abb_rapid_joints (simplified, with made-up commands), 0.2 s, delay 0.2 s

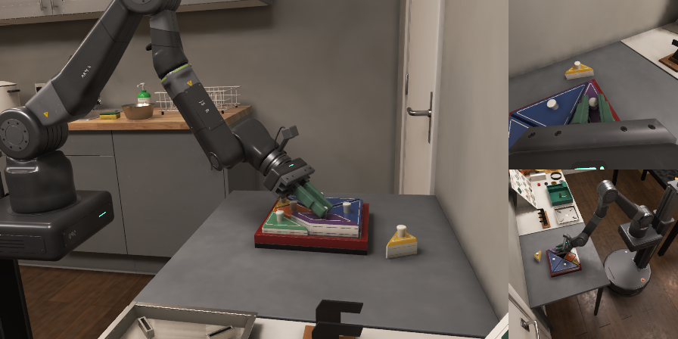R joints 1 56 94 -136 30 -25, 729 -38 80, 74 -36 -57, -43 -90 0, 17. Torso joints 482. Base. Camera 770 -895 387, -20 95 -25, 98 19 -5
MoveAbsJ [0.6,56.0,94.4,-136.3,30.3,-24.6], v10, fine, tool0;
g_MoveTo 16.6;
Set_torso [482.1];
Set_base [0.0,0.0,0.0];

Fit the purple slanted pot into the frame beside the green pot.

MoveAbsJ [0.9,57.2,94.0,-137.8,30.8,-23.2], v40, fine, tool0;
g_MoveTo 0.0;
Set_base [-0.1,0.0,0.0];
